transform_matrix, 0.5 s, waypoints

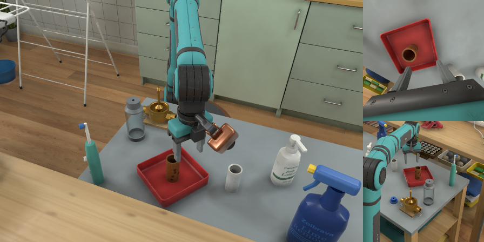R 568 467 124, 0 0 -100, -95 31 0, 64. Camera 1043 818 713, -61 -49 -63, -64 77 2
matrix: -0.315 -0.949 0.000 0.568 -0.949 0.315 -0.003 0.467 0.003 -0.001 -1.000 0.124; gripper: 0.064

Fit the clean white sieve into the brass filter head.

matrix: -0.776 -0.631 -0.001 0.501 -0.631 0.776 -0.007 0.582 0.006 -0.005 -1.000 0.124
